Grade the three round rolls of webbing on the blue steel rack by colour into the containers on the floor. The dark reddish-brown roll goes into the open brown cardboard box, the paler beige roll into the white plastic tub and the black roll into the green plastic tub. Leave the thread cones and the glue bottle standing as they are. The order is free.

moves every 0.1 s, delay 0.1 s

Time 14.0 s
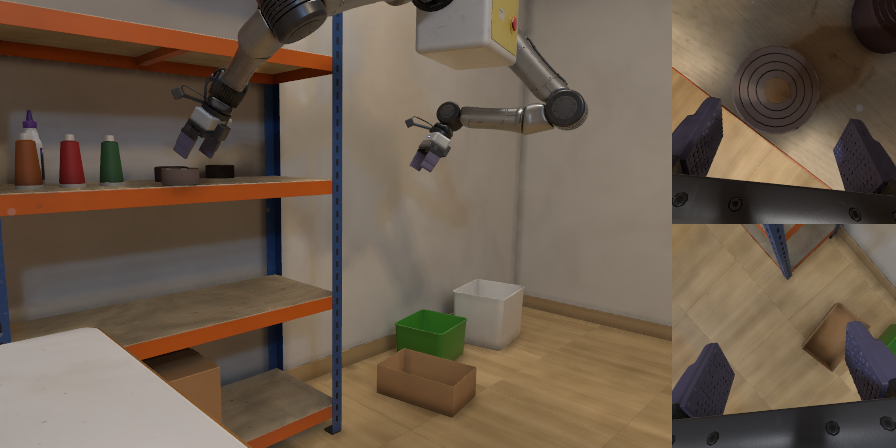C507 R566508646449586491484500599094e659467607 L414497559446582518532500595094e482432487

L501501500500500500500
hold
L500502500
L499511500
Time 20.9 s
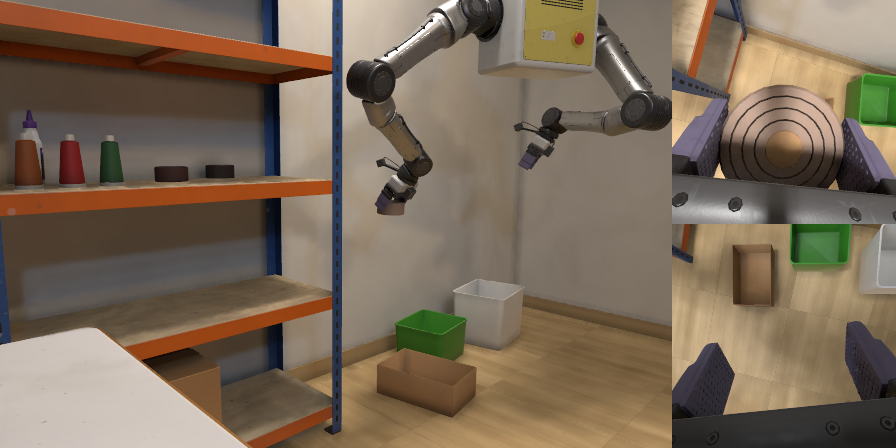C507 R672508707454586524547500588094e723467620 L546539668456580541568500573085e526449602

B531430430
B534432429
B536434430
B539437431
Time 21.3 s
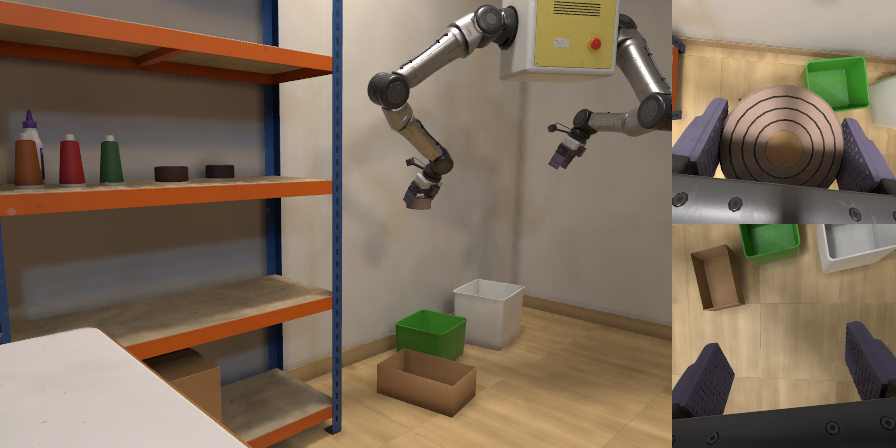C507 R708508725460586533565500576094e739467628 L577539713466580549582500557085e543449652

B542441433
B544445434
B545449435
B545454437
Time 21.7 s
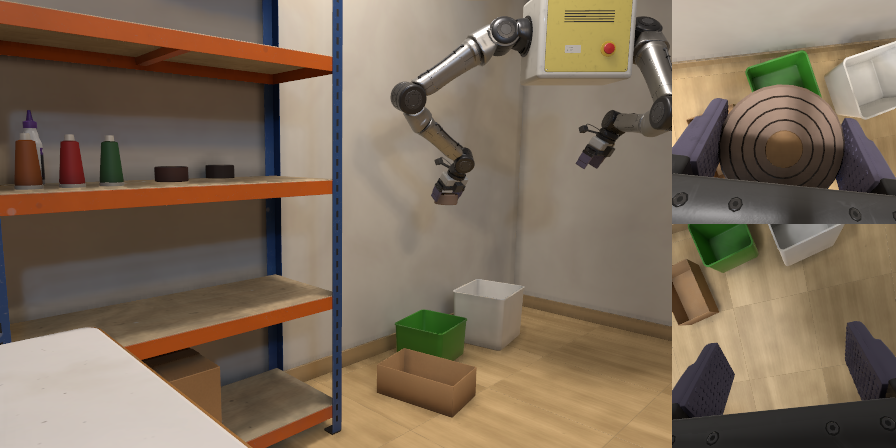C507 R741508738468586540579500562094e752467638 L610539753476580555592500540085e565449700

B544458440
B543462442
B543467444
B541471447
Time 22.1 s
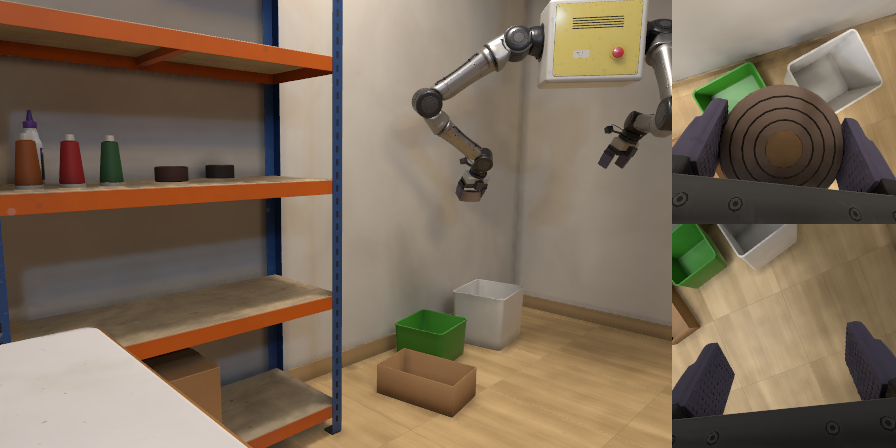C507 R765508747475586545588500548094e761467647 L638539782485580558597500525085e588449743

B538474450
B536479454
B533482457
B529484461
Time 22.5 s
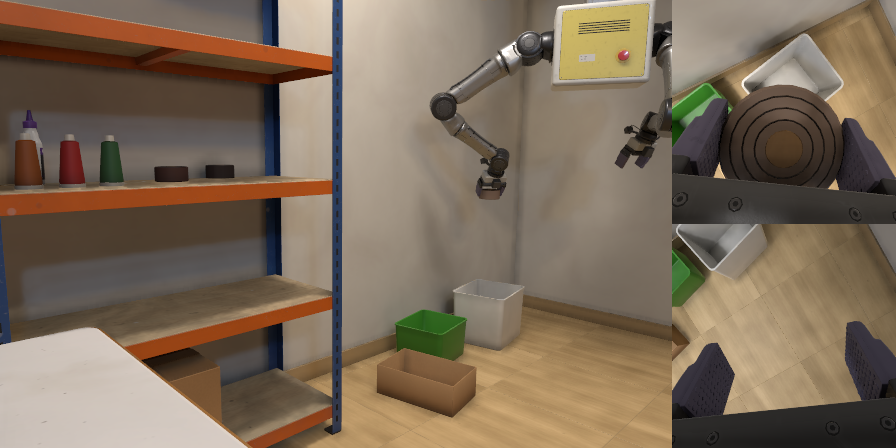C507 R787508753482586548594500534094e766467655 L667539808495580559600500509085e609449776

B527488465
B524490469
B520491473
B517494477
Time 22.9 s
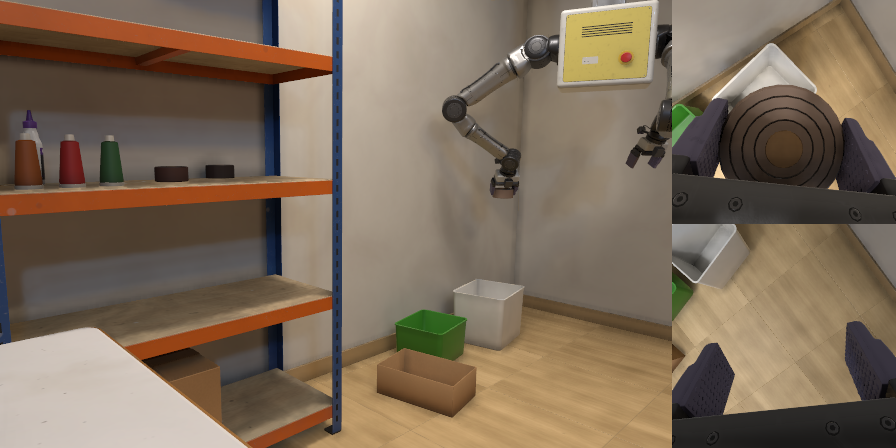C507 R801508757488586550597500522094e768467661 L689539826502580560600500497085e625449798

B513496482
B510496487
B507498491
hold
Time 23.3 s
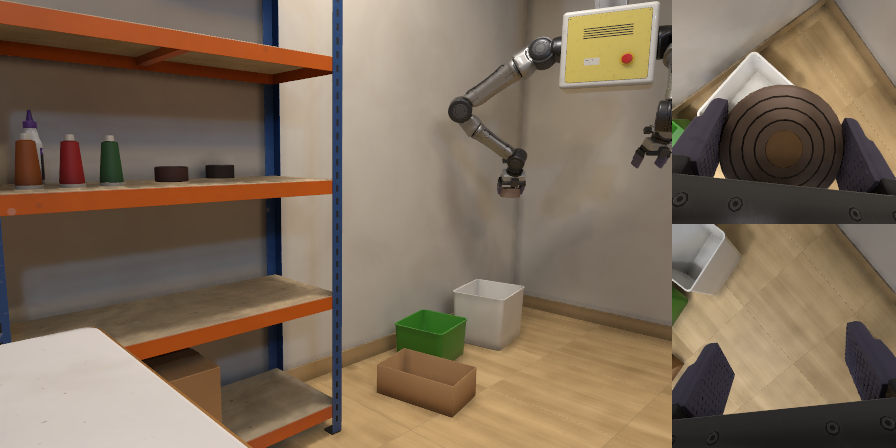C507 R807508758491586551599500517094e769467664 L698539833505580560600500492085e634449809

hold
hold
L500500499
hold
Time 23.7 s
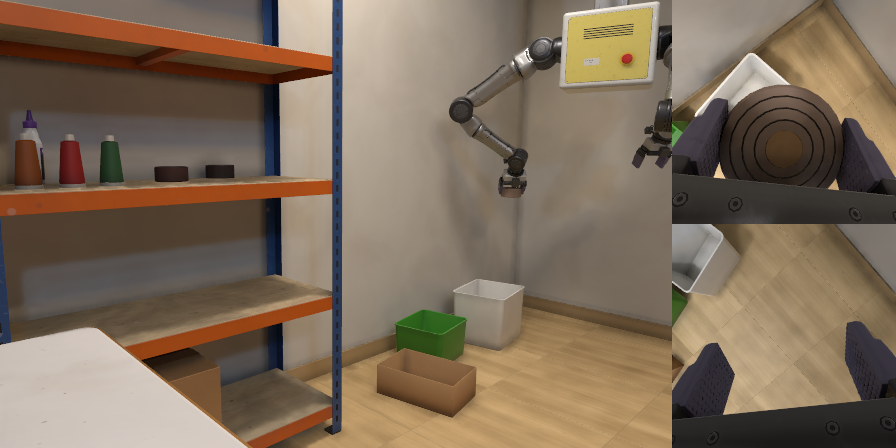C507 R807508758491586551599500516094e769467665 L700539834506580559600500491085e635449810

hold
hold
hold
hold
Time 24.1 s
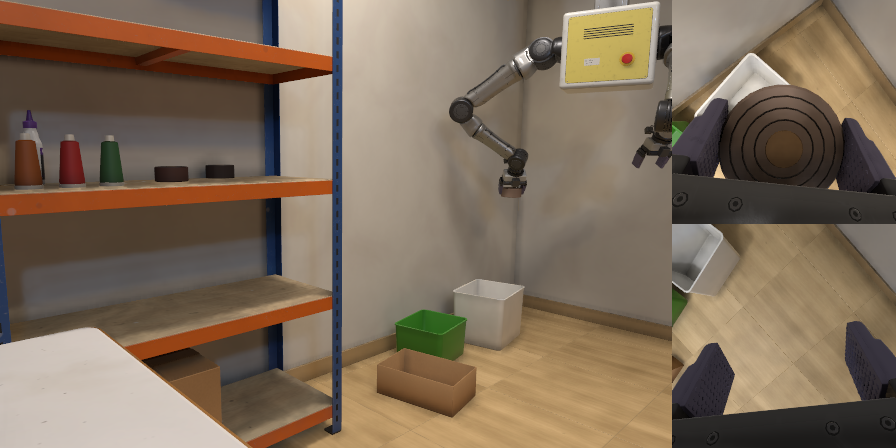C507 R808508758491586551599500516094e769467665 L700539834506580559600500491085e635449810

R500502500 L500502500
R500506500e500506500 L500505500e500505500
R500509500e500511500 L500509500e500509500
R500512500e500514500 L500512500e499513501
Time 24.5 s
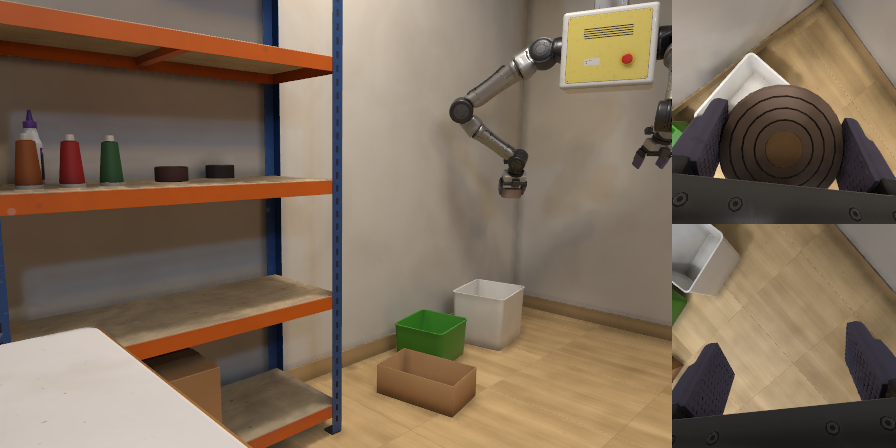C507 R808509758491586551599500516094e769467665 L700540834506580559600500491085e635450810

R500515500e500516500 L500515500e500515500
R500519500e500519500 L500518500e500518500
R500522500e500521500 L499521500e500521500
R500524501e500522500 L499524500e501523499
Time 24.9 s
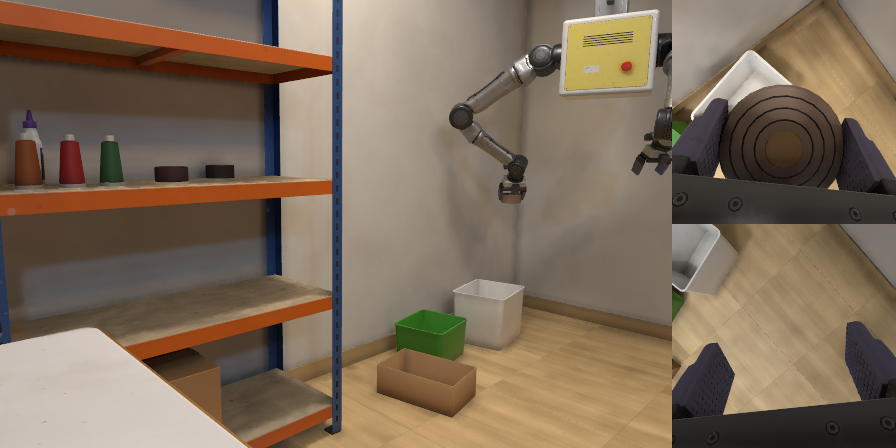C507 R808515758491586551599500516094e769474665 L700547834506580559600500491085e635457810

R499526501e500521500 L500526500e501524499
R500524500e500520500 L500524500e501523499
R500521500e499520500 L500521500e500521500
R500519500e500520500 L500519500e500520500
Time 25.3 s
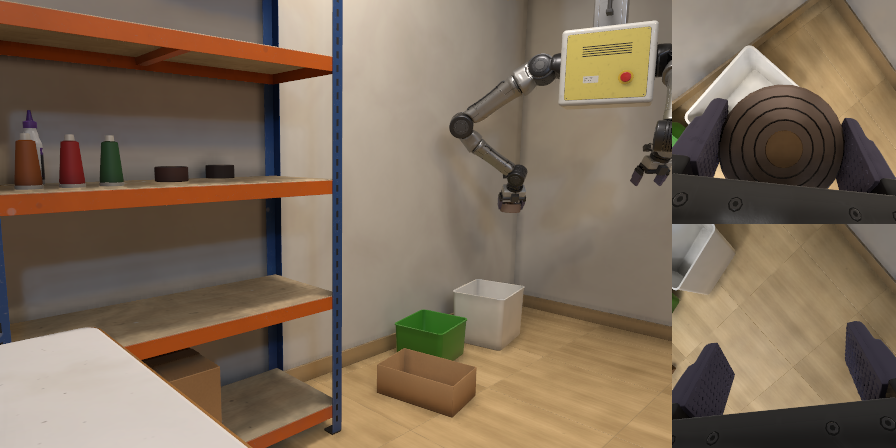C507 R807526758491586551599500516094e769483665 L700557834506580560600500491085e636467810

R500520500e500520500 L500520500e500520500
R500519500e500520500 L500519500e500520500
R500520500e500521500 L500520500e500520500
R500521500e500521500 L500521500e500521500
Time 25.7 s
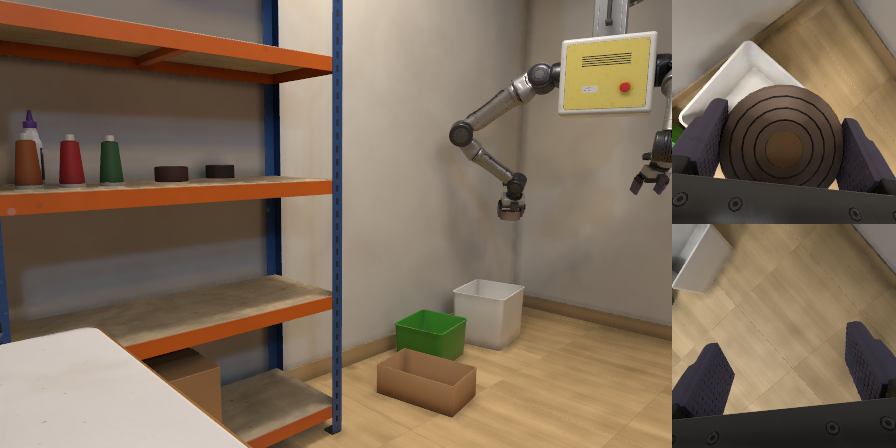C507 R808535758491586551599500516094e769492665 L700566834506580559600500491085e636475810

R500521500e500521500 L500520500e500521500
R500520500e500521500 L500519500e500520501
R500521500e500521500 L500520500e500520501
R500521500e500521500 L500521500e500521500
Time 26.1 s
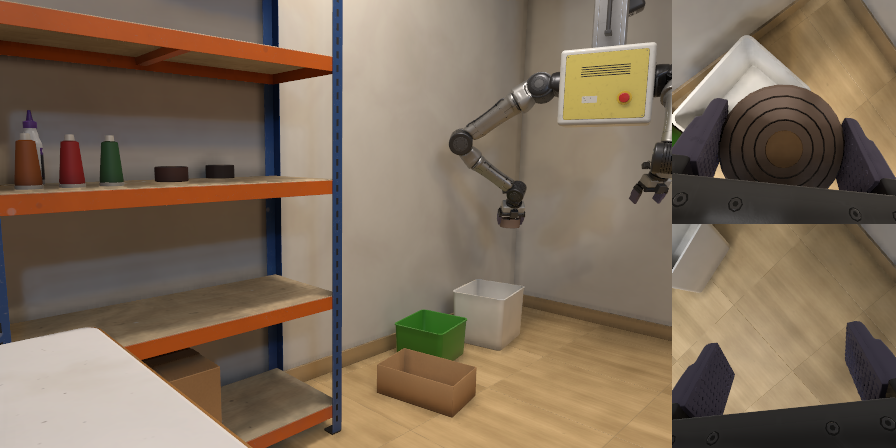C507 R808544758491586551599500516094e769501665 L700575834506580559600500491085e636484810

R500520500e500521500 L500520500e500521500
R500521500e500521500 L500521500e500521500
R500521500e500521500 L500521500e500521500
R500521500e500521500 L500521500e500521500
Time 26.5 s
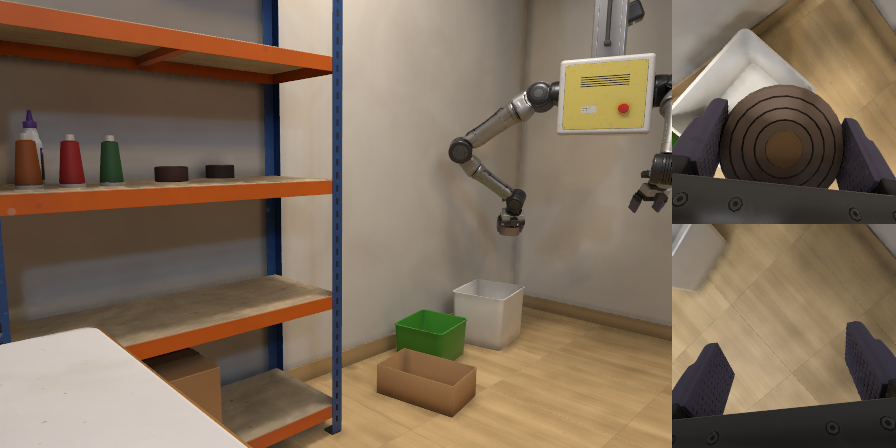C507 R808553758491586551599500516094e769510665 L700584834506580559600500491085e636493810

R500520500e500521500 L500520500e500520500
R500520500e500521500 L500520500e499520500
R500521500e500521500 L500521500e500521500
R500521500e500521500 L500521500e500521500
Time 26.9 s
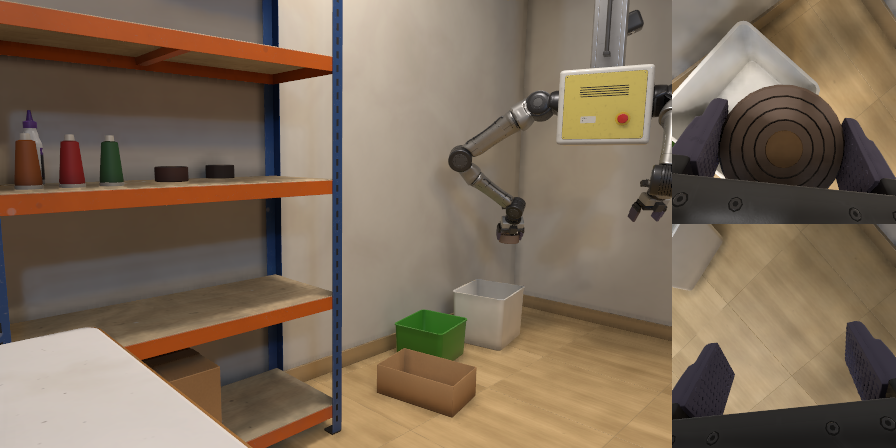C507 R808561758491586551599500516094e769519665 L700593834506580559600500491085e636502810

R500520500e500521500 L500520500e500520500
R500521500e500521500 L500521500e500521500
R500521500e500521500 L500520500e500520500
R500522500e500521500 L500521500e500521500
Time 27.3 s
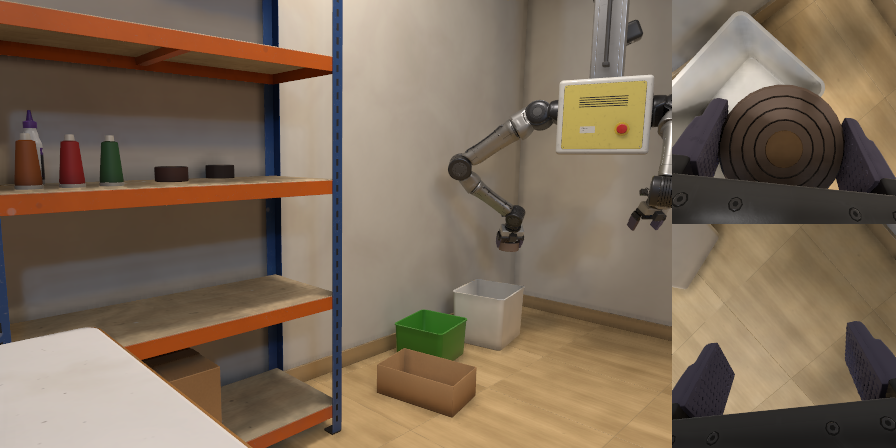C507 R808570758491586551599500516094e769528665 L700602834506580559600500491085e636511810

R500521500e500521500 L500521500e500521500
R500521500e500521500 L500521500e500521500
R500521500e500521500 L500520500e500521500
R500521501e500521500 L500520500e499520500
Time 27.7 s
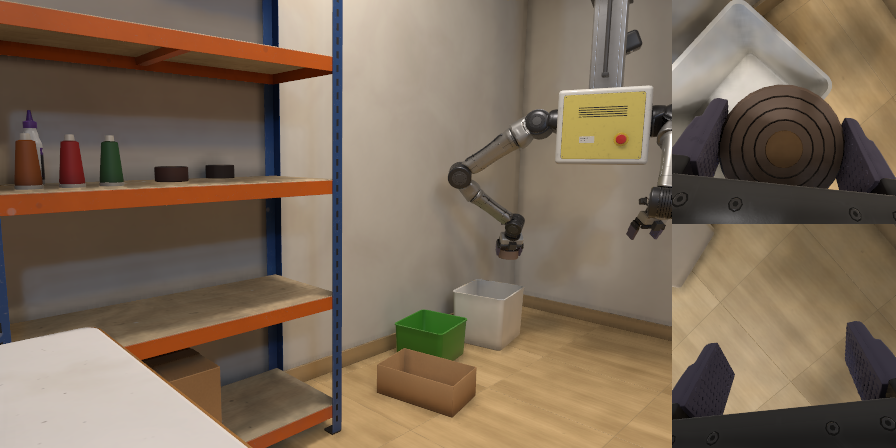C507 R808578758491586551599500516094e769537665 L700610834506580559600500491085e636520810

R500520501e500521501 L499520500e499520500
R500520500e500521500 L500520500e500520500
R500520500e500521500 L500520500e500520501
R500520500e500520500 L500520500e500520500
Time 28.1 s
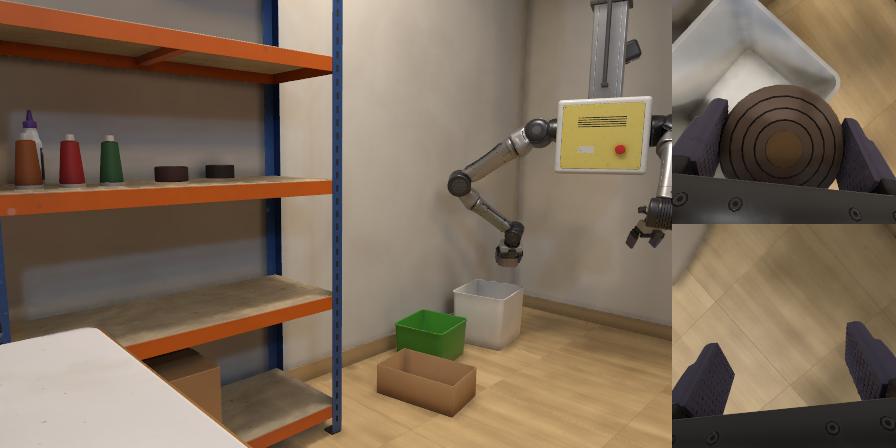C507 R808588758491586551599500516094e769546665 L700620834506580559600500491085e636529810

R500520500e500520500 L500520500e500520500
R500520500e500520500 L500520500e500520500
R500520500e500520500 L500519500e500520500
R500518500e500520500 L500517500e499518501
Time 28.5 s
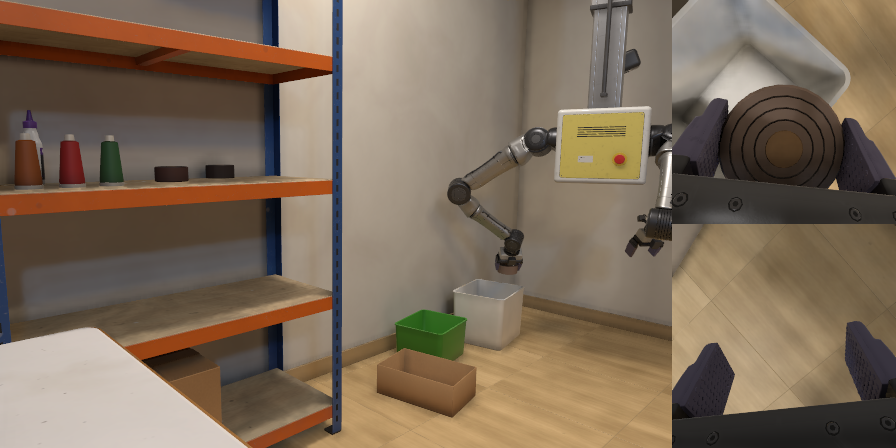C507 R808597758491586551599500516094e769554665 L700628834506580559600500491085e636538810

R500515500e499520500 L500514500e498517502
R500511500e499516500 L500511500e498513501
R499508500e500510500 L499508500e499509500
hold
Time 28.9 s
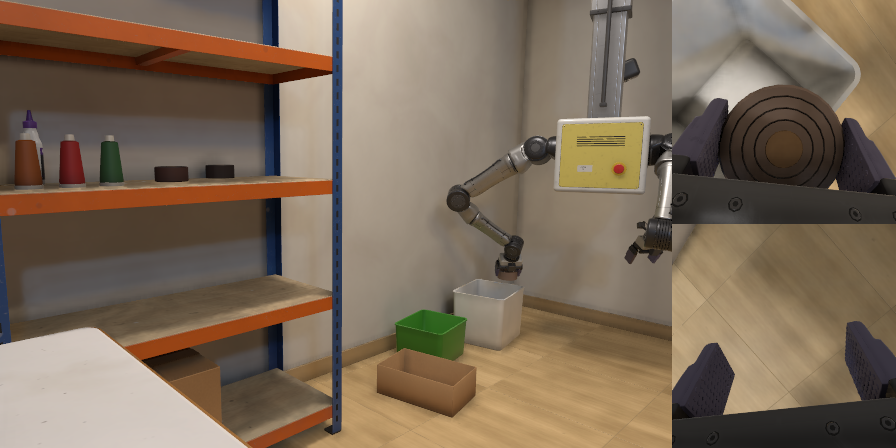C507 R808603758492586551599500516094e769562665 L700635834506580559600500491085e635545810

R500502500
hold
hold
hold
L493511505499500500500
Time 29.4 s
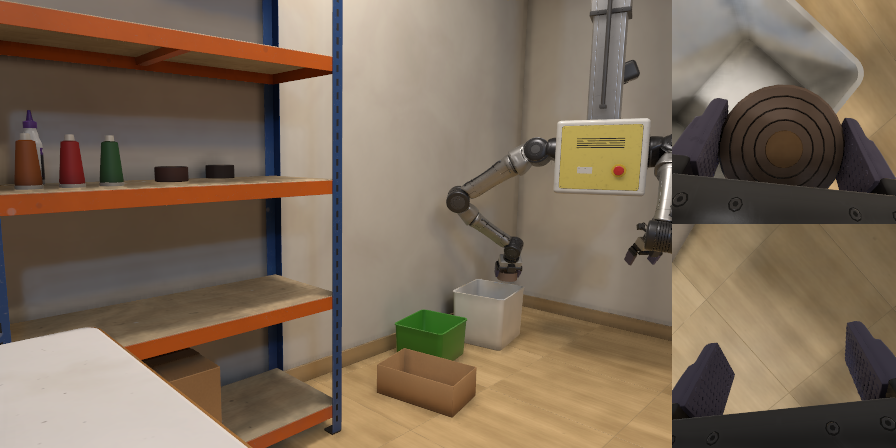C507 R808604758491586551599500516094e769563665 L700635834506580559600500491085e635545810

L485522510497499500500
L479533514495499501500
L476539514493499501500
L477545510492499501500
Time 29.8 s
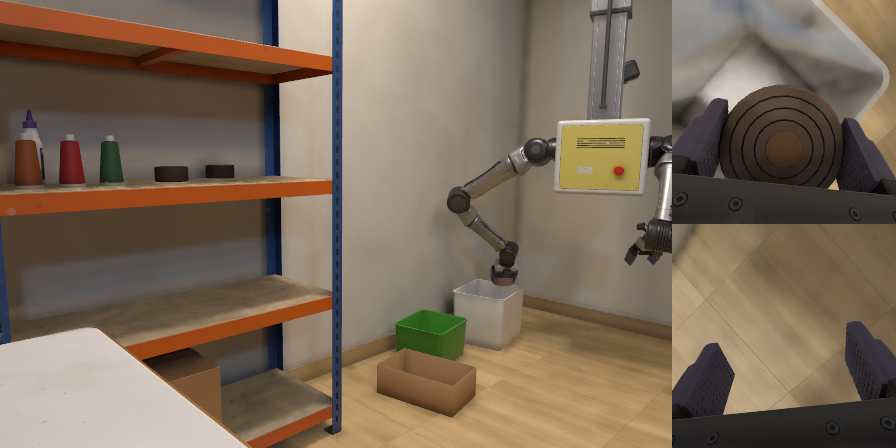C507 R808604758491586551599500516094e769563665 L695644838505582556600500491085e636547811

L479548505490498501500
L483550498488498501500
L487550493487499501500
L491550489487499501500
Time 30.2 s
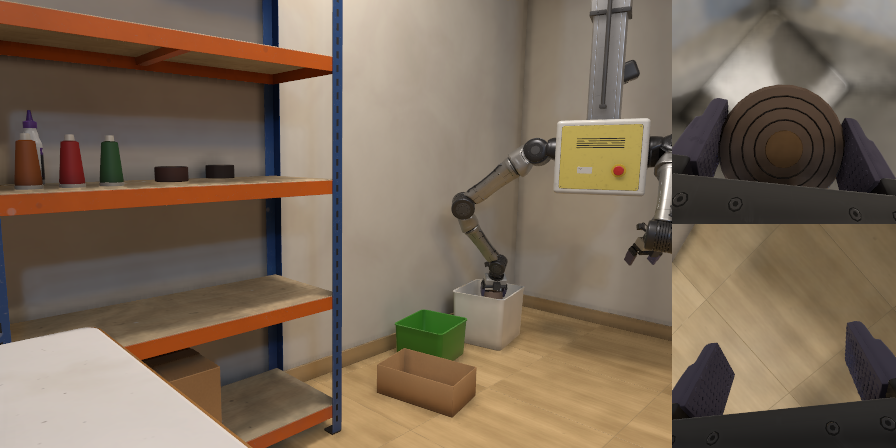C507 R807604758491586551599500516094e769563665 L686664840503590544600500494085e642554810

L494550488488499501500
L496548488490499501500
L498543491492499500500
L498537494495499500500
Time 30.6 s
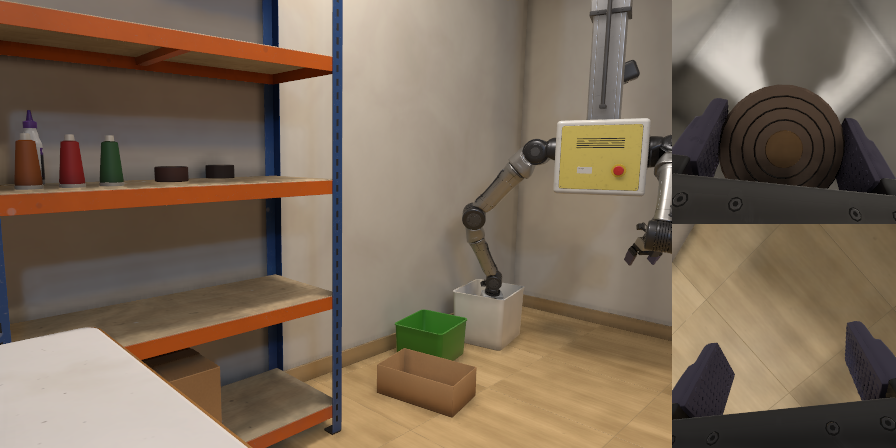C507 R807604758491586551599500516094e769563665 L683686836502596528600500495085e655566810

L498533496497500501500
L498527498498500501500
L499522499
L498516499
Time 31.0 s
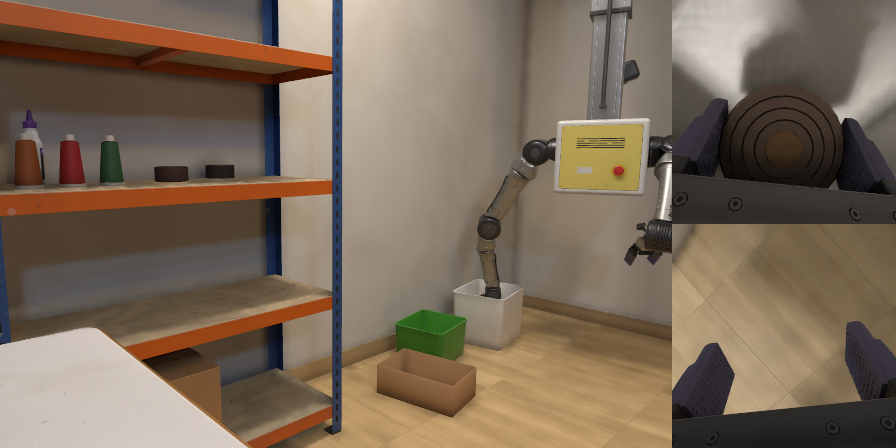C507 R807604758492586551599500516094e769563665 L682700834502597522600499496085e671576807

L499511500500500501510
L498506500
L499503501
hold
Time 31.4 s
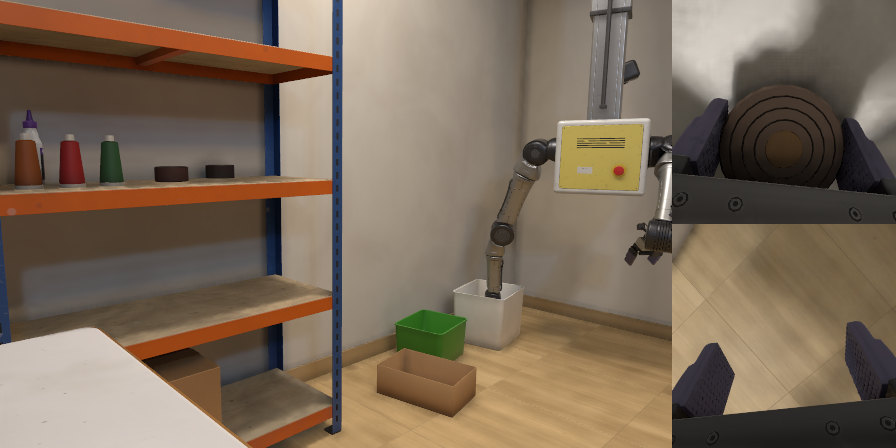C507 R808604758492586551599500516094e769563665 L682706833501598522600500496085e683581804

hold
hold
hold
hold
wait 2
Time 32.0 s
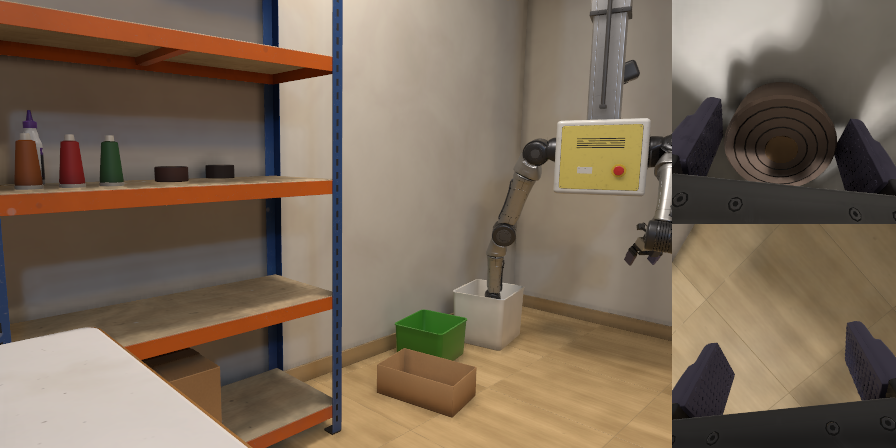C507 R808604758491586551599500516094e769563665 L682706834501598522600500496094e685581804

L500492500
L500483500
L497474502501500500500
L497466504503501499500
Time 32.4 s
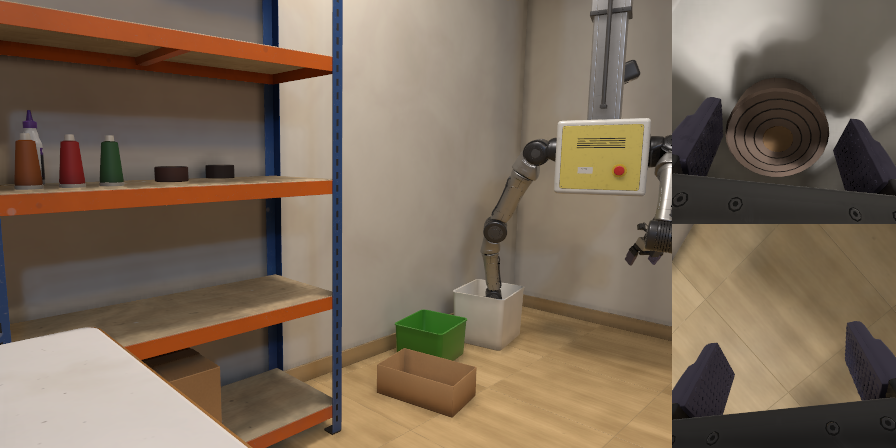C507 R808604758492586551599500516094e769563665 L683703834501598522600500496094e675578806

L501458506504501499500
L503453508507502499500
L504448511510503499500
L505445514512503499500
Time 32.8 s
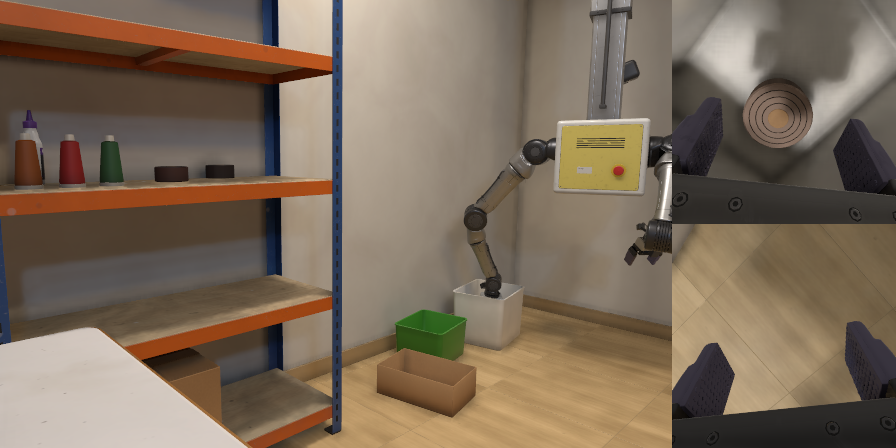C507 R808604758491586551599500516094e769563665 L682683836502595530600500493094e654565810

L505445516514504498500
L509447514513504498500
L514447510512504498500
L520448505510504498500
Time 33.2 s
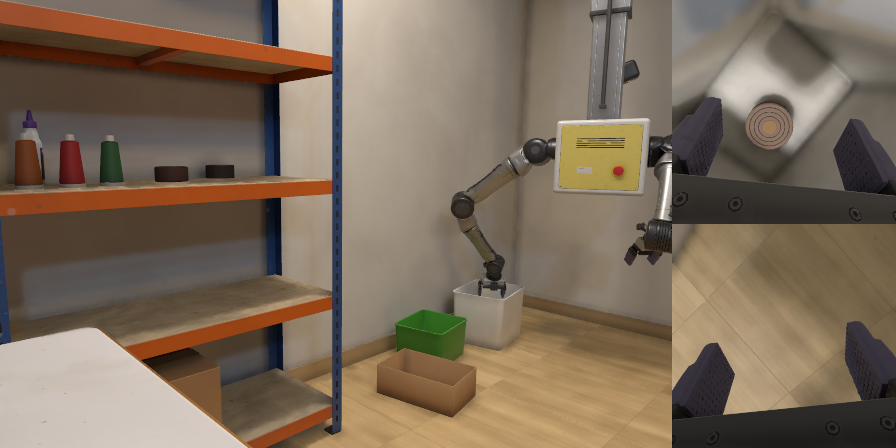C507 R807605758491586551599500516094e769563665 L685659842506588547599500488094e640552811

L523449501508504498500
L526450498507503499500
L527452496505503499500
L529453494504503499500
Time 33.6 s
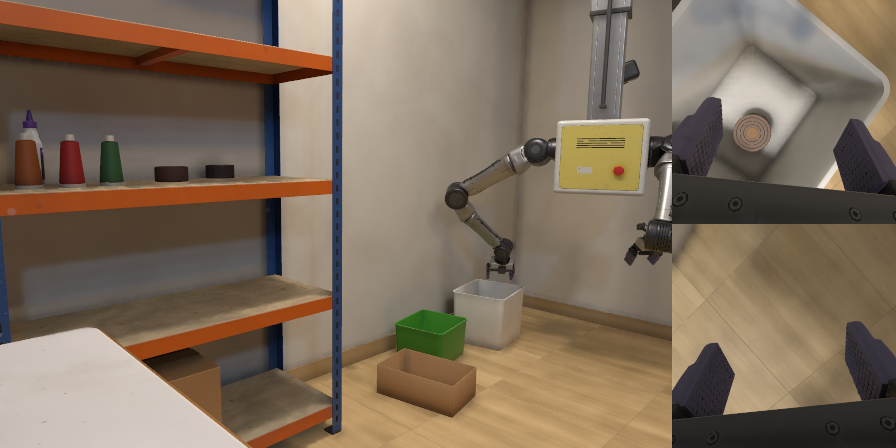C507 R807604758491586551599500516094e769563665 L695637842510582556599500483094e634542813

L529454493503503499500
L527460493503503500500
L523469494502503500500
L514482496
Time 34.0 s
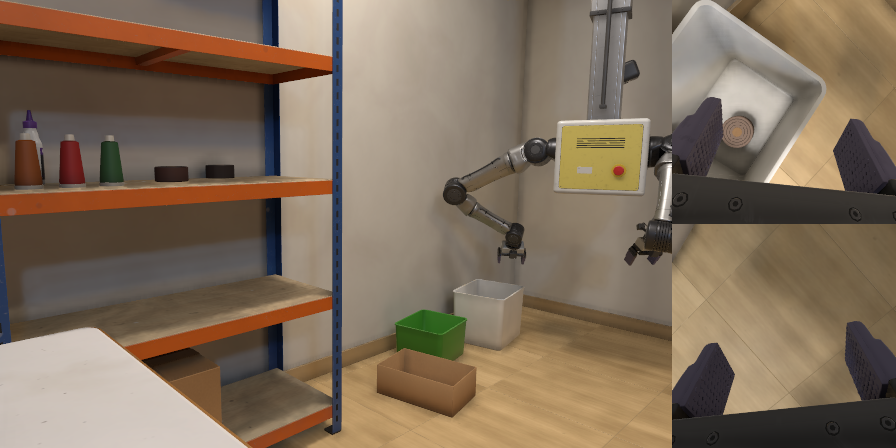C507 R808604758491586551599500516094e769563665 L707619839513580559598500479094e633537816

L506493498
hold
hold
hold
hold
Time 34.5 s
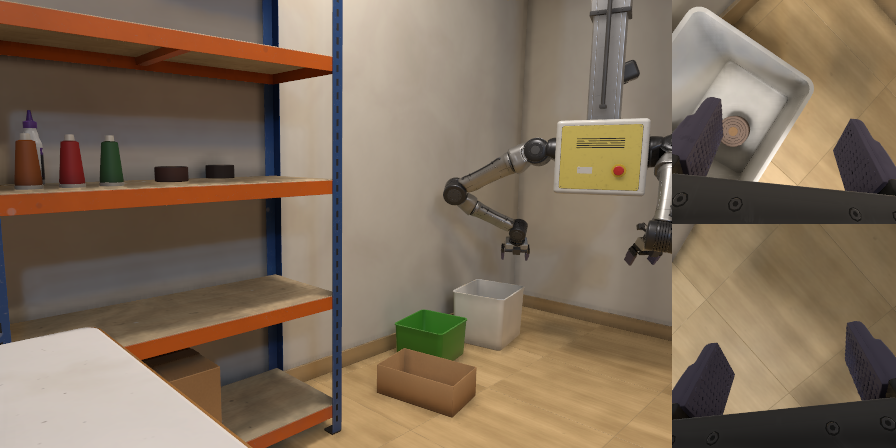C507 R807604758491586551599500516094e769563665 L709616838514579559597500478094e633537817

hold
hold
L500501500
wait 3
L501500499 B499500501
B497500504
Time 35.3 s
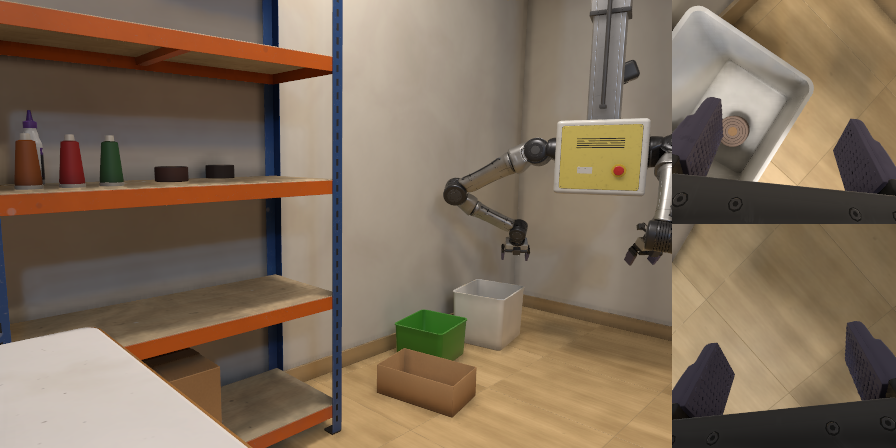C507 R808604758491586551599500516094e769563665 L709616838514579559597500478094e633537817

R500500499 L500500499 B494501508
B491503514
B487505520
B483506525
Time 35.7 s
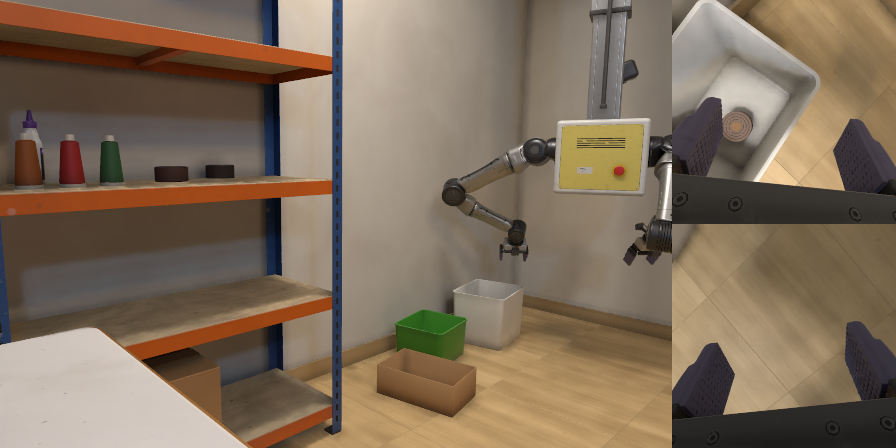C507 R806604758490586550598500518094e769563664 L706616836512579560598500480094e630538812

B479507529
B475509534
B471512539
B468514544
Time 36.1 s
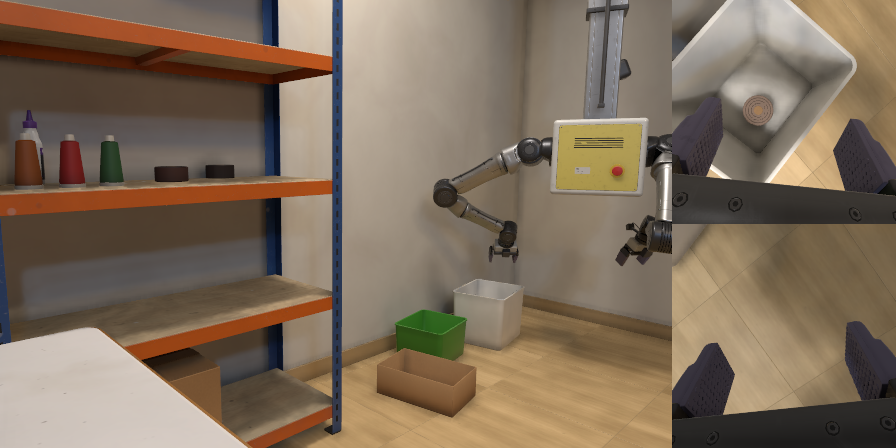C507 R796604756485586549596500528094e768563659 L688616824506579561599500490094e617537796

B465516548
B461520552
B458524555
B455527559
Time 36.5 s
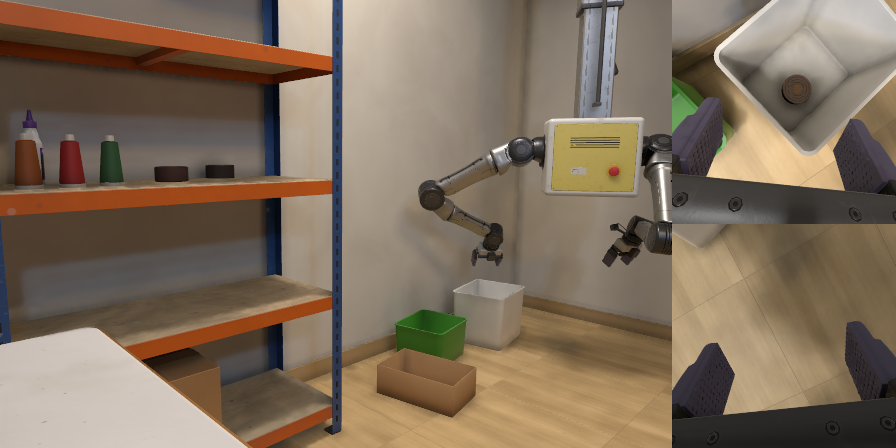C507 R778604752478586547591500542094e766563653 L662616803498579561600500504094e597537767

B453531562
B452536565
B451540568
B450544570
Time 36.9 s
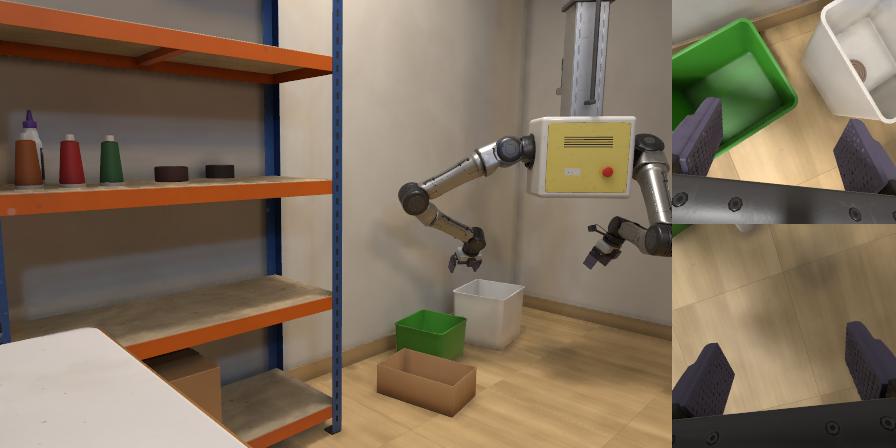C507 R752604744470586542582500558094e759563644 L629616773486579559597500523094e573537726

B450549572
B451554574
B453558575
B456562576
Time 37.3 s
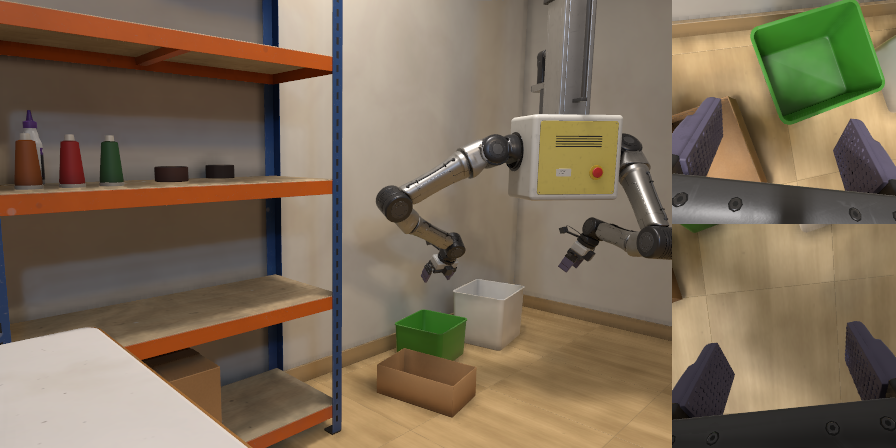C507 R720604732462586534567500574094e749563636 L593616733474579555590500543094e549537676

B459564576
B462566576
B467568575
B471569575
